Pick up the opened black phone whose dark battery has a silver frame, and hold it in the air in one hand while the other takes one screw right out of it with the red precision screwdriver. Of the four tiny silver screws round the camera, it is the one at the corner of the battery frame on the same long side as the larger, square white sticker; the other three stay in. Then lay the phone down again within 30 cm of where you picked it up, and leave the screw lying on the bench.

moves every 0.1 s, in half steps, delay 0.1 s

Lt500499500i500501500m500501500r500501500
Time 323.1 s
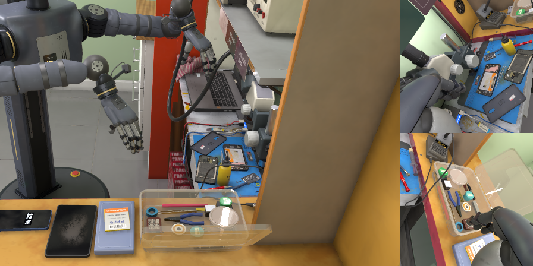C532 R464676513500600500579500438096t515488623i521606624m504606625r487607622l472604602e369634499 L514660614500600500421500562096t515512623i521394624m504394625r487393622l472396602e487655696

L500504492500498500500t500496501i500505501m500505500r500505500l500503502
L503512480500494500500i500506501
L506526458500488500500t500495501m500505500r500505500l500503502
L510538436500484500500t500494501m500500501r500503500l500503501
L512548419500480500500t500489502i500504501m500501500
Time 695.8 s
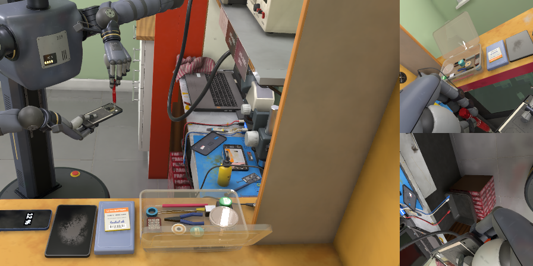C532 R432692560567485573523597499001t515537624i520554626m503553625r488550620l473549609e316680506 L446662572504598483454517587000t515459623i524444627m506450623r489457556l478458551e487612662

L496500499
L494500499
L494500499t500492497i498509497
L496500499
hold
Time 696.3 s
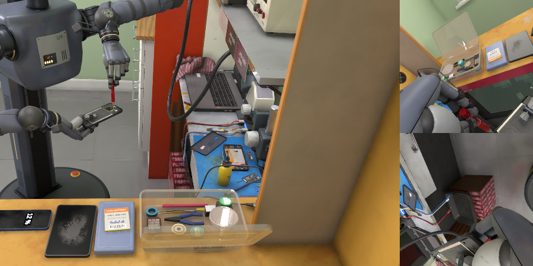C532 R432692560567485573523597499001t515537624i520554626m503553625r488550620l473549609e316680506 L445662572504598483453517587000t515459623i525444626m506450623r489457556l478458551e487611661

hold
L500498502
L498498501
hold
hold
L500498500
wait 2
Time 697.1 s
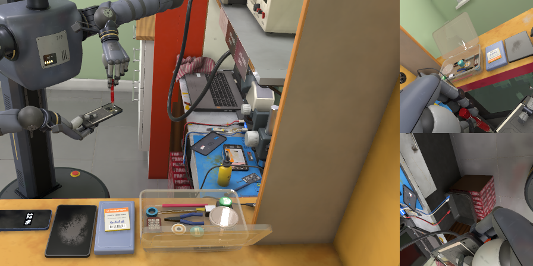C532 R432692560567485573523597499001t515537624i520554626m503553625r488550620l473549609e316680506 L444662572504598483453517587000t515459623i525444626m506450623r489457556l478458551e487611661

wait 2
L502500500
L502502500
hold
L500504502
L500506502
L500508500
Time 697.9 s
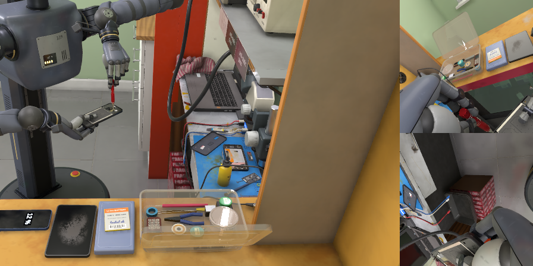C532 R432692560567485573523597499001t515537624i520554626m503553625r488550620l473549609e316680506 L445662572503598483453517587000t515459623i525444626m506450623r489457556l478458551e487612661

L500508500
L500508500
L500506500
L500504500
hold
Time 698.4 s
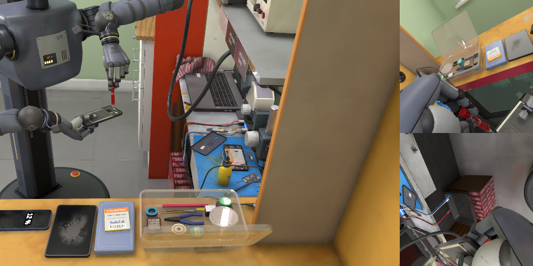C532 R432692560567485573523597499002t515537624i520554626m503553625r488550620l473549609e316680506 L445664572504598483453517587000t515459623i525444626m506450623r489457556l478458551e487613661

hold
Lt500491497i497509497m500502499
Lt501489496i497510496
Lt501488495m500503498
Lt500492497i498509497m500501500
L498502500500494500500
L498502500500486502500i497508497e494486484
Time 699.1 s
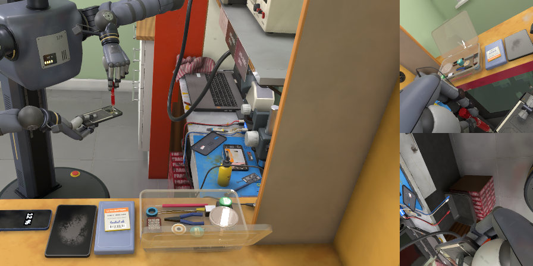C532 R432692560567485573523597499002t515537624i520554626m503553625r488550620l473549609e316680506 L445664572504598483453517587000t515459623i525445626m506451623r489457556l478458551e487613661

L498500500500476502500t501490497i497509497m500502499
L498500500500468502500t501491497i497508497m500501499
L498502500498466501500t501490496i497509497m500502499
L500502500498466501500t501488496
L500500500499466504500t502487495i497510496m500503498
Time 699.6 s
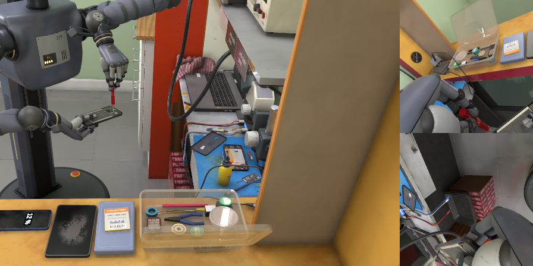C532 R432692560567485573523597499002t515537624i520554626m503553625r488550620l473549609e316679506 L445665572506598482432517572000t515458623i525445626m506450623r489457556l478458551e485608653

L498500500499464504500i497511496
L498500500500464502500m500504498e476480457
L499500498500466502500
L498500500500466502500
L500502500500466502500
